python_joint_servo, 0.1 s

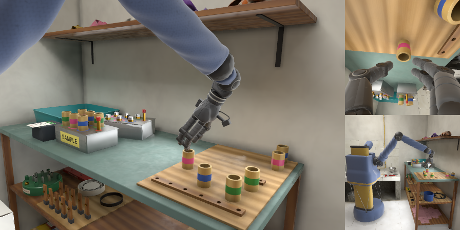R joints 23 142 -85 87 7 66 -10, 189 -1011 112, 46 19 -87, -39 92 -1, 47, tips 0 -35 176, 15 34 178, -15 34 178. Torso joints 390. Base. Camera -521 -526 372, 85 -49 -19, -50 -87 2
arm.servo_j([0.393, 2.480, -1.477, 1.510, 0.128, 1.148, -0.180])
arm.gripper.move(0.047)
arm.move_thumb(0.000, -0.035, 0.176)
arm.move_index(0.015, 0.034, 0.178)
arm.move_middle(-0.015, 0.034, 0.178)
torso.move(0.390)
base.move(0.000, 0.000, 0.000)

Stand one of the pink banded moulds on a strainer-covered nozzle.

arm.servo_j([0.393, 2.472, -1.483, 1.515, 0.128, 1.135, -0.185])
arm.move_middle(-0.015, 0.035, 0.178)
